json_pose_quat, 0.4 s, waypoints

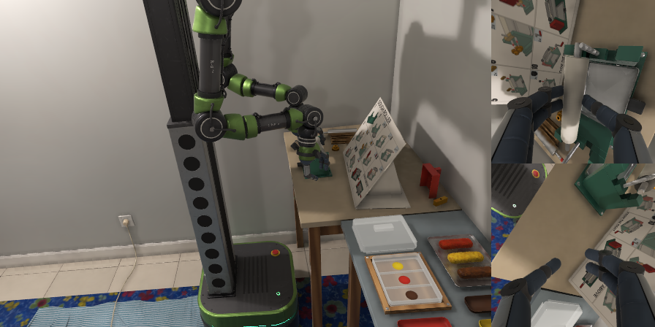R 353 -144 921, 34 25 -91, 65 64 41, 36, tips 0 -27 146, 12 26 146, -12 26 146. L 381 88 914, 59 -7 -80, -81 -6 -59, 23, tips 0 20 144, 12 -20 146, -12 -20 146. Base. Camera 188 -1307 1659, -8 86 -50, 99 2 -12
{"right": {"position": [0.353, -0.144, 0.921], "rotation": [0.109, 0.384, 0.898, 0.184], "gripper": 0.036, "thumb": [0.000, -0.027, 0.146], "index": [0.012, 0.026, 0.146], "middle": [-0.012, 0.026, 0.146]}, "left": {"position": [0.381, 0.088, 0.914], "rotation": [0.189, -0.685, 0.657, -0.251], "gripper": 0.023, "thumb": [0.000, 0.020, 0.144], "index": [0.012, -0.020, 0.146], "middle": [-0.012, -0.020, 0.146]}, "base": [0.000, 0.000, 0.000]}

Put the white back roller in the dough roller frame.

{"right": {"position": [0.353, -0.143, 0.921], "thumb": [0.000, -0.026, 0.146], "index": [0.012, 0.025, 0.146]}, "left": {"position": [0.381, 0.087, 0.897], "rotation": [0.221, -0.675, 0.669, -0.220], "gripper": 0.008, "thumb": [0.000, -0.014, 0.125], "index": [0.012, 0.010, 0.133], "middle": [-0.012, 0.010, 0.132]}, "base": [0.000, 0.000, 0.001]}
